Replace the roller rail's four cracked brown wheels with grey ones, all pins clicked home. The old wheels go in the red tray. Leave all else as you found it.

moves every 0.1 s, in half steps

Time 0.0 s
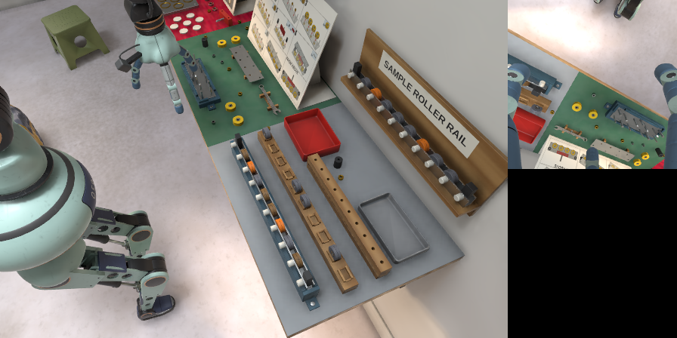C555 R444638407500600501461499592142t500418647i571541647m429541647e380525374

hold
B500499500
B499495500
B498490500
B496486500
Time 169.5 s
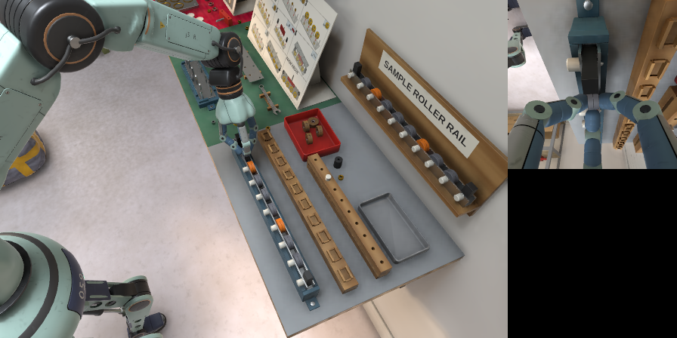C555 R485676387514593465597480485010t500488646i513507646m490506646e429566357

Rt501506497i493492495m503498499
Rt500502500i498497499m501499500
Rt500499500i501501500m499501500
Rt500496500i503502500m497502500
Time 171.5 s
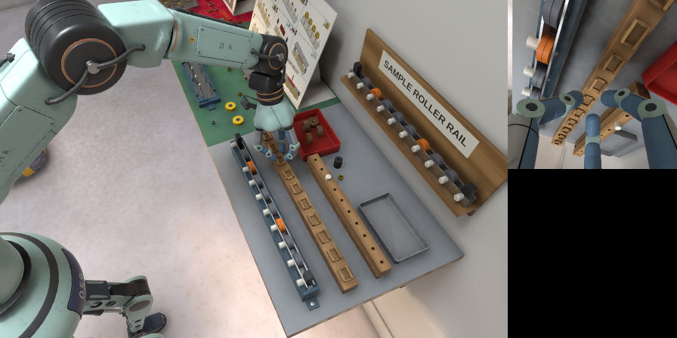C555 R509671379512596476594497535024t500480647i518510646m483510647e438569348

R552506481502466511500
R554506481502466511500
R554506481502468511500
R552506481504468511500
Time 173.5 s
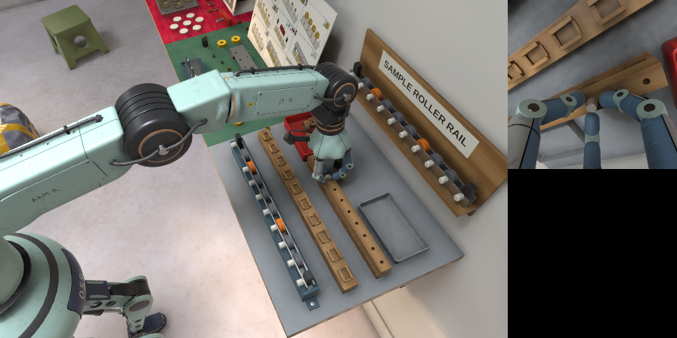C555 R536681370506599486562507578020t500482647i515509645m484509647e455602342

hold
R500506498t500506500i498499502m505498500
Ri498499501
Rt500506500i498499501m505497500
Rt500504500i497499501
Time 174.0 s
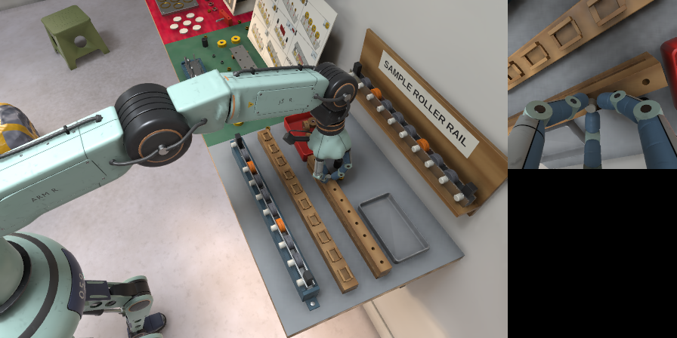C555 R536681370506599486562507578013t500486647i513507646m487508647e455602342

Rt500500499i497499501m500499499
Rt500500499i497499501
Ri497498501
Rt500504498i499500499m504498498
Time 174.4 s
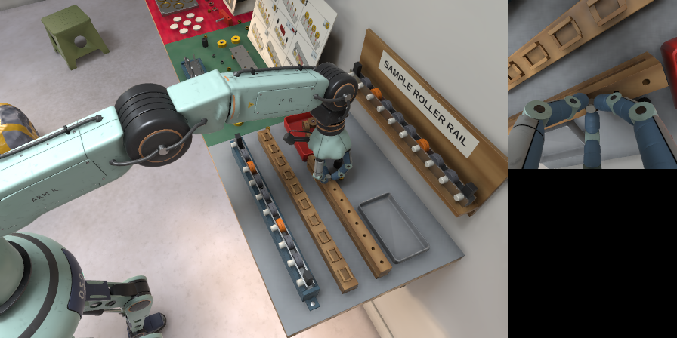C555 R536681370506599486562507578011t500486647i509505646m486508647e455602342

Rt500508497i496498497m510495496
Rt500511495i492495494m514493493
Rt500511495i490494494m514492493
R500496498
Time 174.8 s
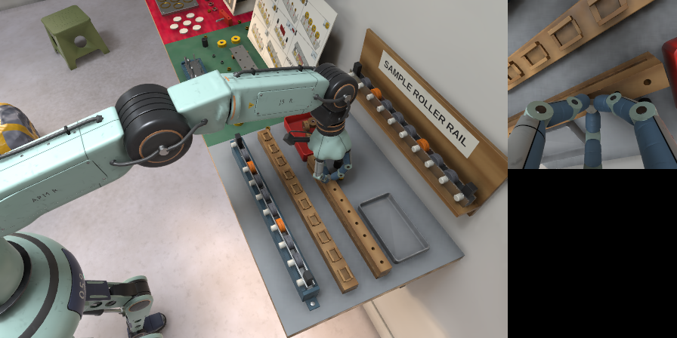C555 R536681370506599486562507578008t500488646i509505645m489508646e455602342

R500488500m512491493
R500480500t500508496i492496496m510492494
R500474500t500507497i494497497m508493495
R500468500
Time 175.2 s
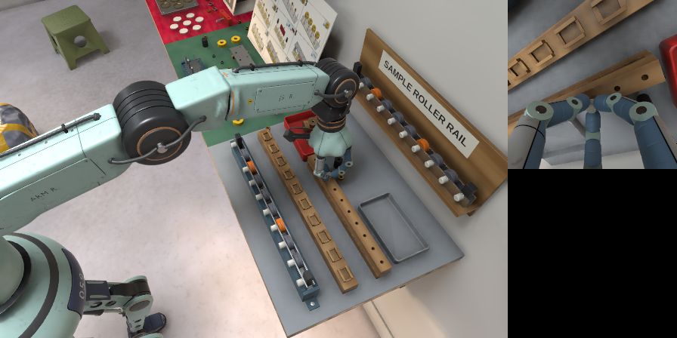C555 R536678370506599486562507578008t500488646i509505645m488508647e455600342

R500466500
R500466500
R500468500
R500470500
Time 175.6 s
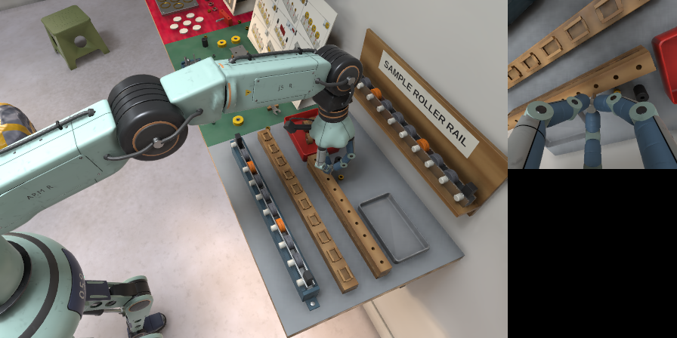C555 R536670370506599486562507578008t500488647i509505645m488507647e454597341

R498478500
R500488500
hold
hold
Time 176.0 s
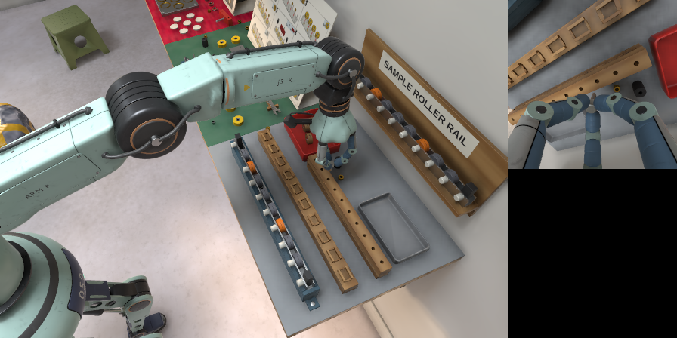C555 R536667370506599486562507578008t500488647i509505645m488507647e454596341

hold
R493500505508512499500
R486502510517524497500
R479500513522528492500
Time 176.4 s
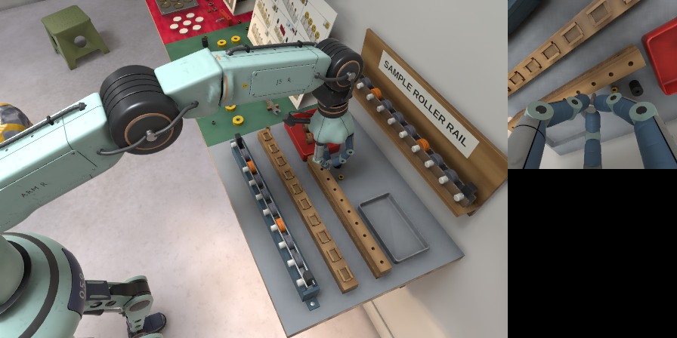C555 R535667371506599491569502572008t500488647i509505645m488507647e453590340

R473500513522530490500t500509496i492496496m510492494
R467498514523528488500i491495495m511491493
R465500514523526486500t500510495i490494494m512491493
R461498513523524484500
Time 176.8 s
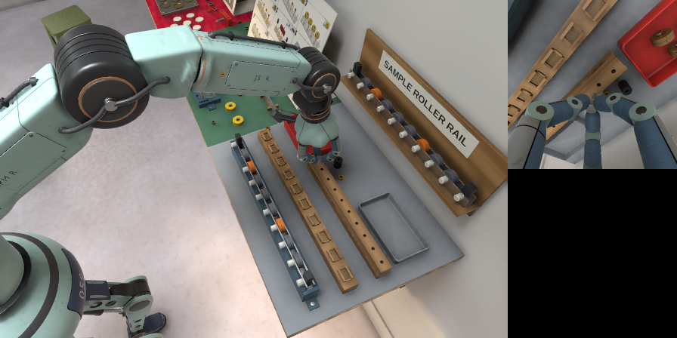C555 R529667374515599505582484555008t500488647i509505645m488507647e446572337

R455498514524524482500
R451498514524522480500
R447500513524522480500
R445500512524522480500t500508496i492496496m510492494
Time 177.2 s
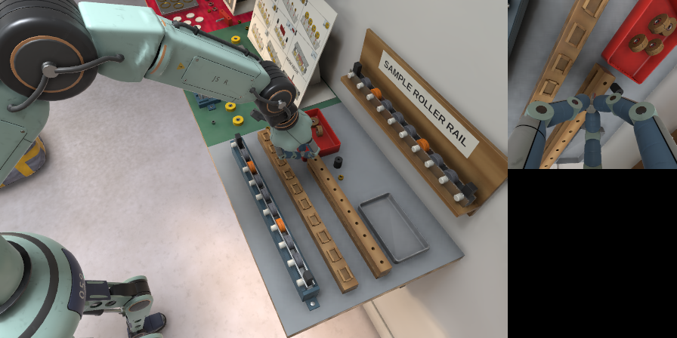C555 R519667377532593518586464535008t500488647i509505645m488507647e436557334

R443500512526520480500t500507497i494497497m508493495
R441500510526518480500
R438500507526520482500
R436500507528520483500
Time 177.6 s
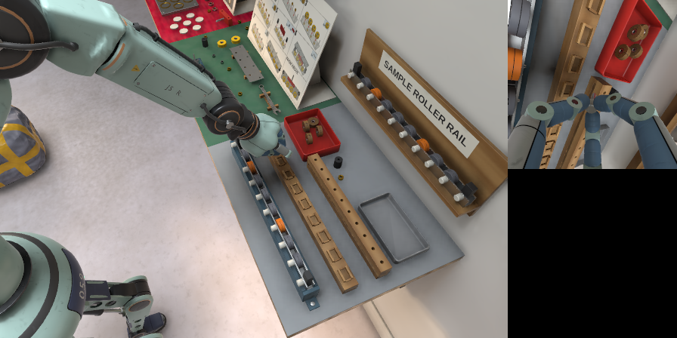C555 R506666380549582529583446513008t500488647i509505645m488507647e428548333

R438502507528518483500
R436502505529518483500
R437504503529518485500
R437504501529518485500t500508496i492496496m510492494
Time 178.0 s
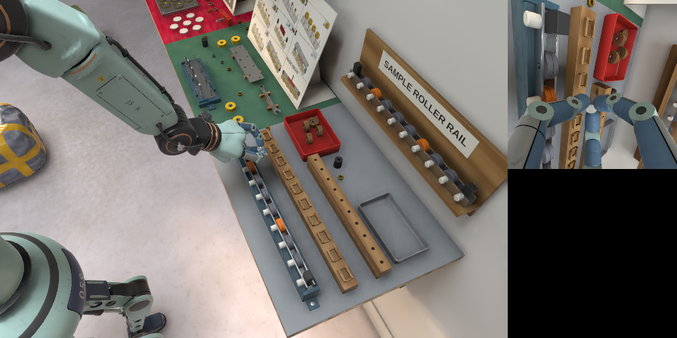C555 R492666380563568537576436488008t500488647i509505645m488507647e423545334

R441506502529518485500t500509495i492495495
R443510500529518485500t500510495i491495495m511491493
R445514498529518485500m512491493
R450518497531518485500
